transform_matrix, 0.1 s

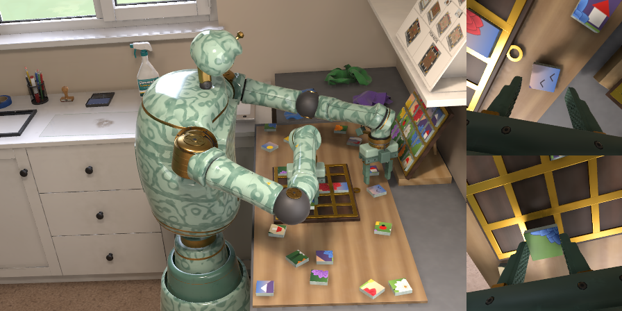R 378 -96 69, 0 -1 -100, 100 6 0, 46. L 597 38 66, -1 -2 -100, 91 42 -1, 64. Base. Camera 433 -1594 1099, -15 85 -50, 99 13 -8
right matrix: -0.064 0.998 0.003 0.378 0.998 0.064 -0.007 -0.096 -0.008 0.003 -1.000 0.069; gripper: 0.046
left matrix: -0.422 0.907 -0.008 0.597 0.907 0.422 -0.016 0.038 -0.011 -0.014 -1.000 0.066; gripper: 0.064
base: 0.000 0.000 0.000

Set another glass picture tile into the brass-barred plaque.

right matrix: -0.084 0.996 0.001 0.374 0.996 0.084 -0.004 -0.093 -0.004 0.001 -1.000 0.068; gripper: 0.044
left matrix: -0.424 0.906 -0.006 0.597 0.906 0.424 -0.015 0.038 -0.011 -0.012 -1.000 0.066
